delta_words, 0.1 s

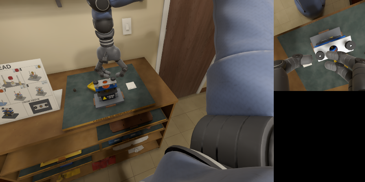R -131 401 521, 0 100 0, -100 0 7, 31, tips 0 -28 158, 15 25 160, -15 25 161. Base. Camera 587, 0 70 71, 100 0 0

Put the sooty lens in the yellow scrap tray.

R left 1 up 10 near 1 tipaway 0 open 1t500500500i500502500m500501500 B500500500
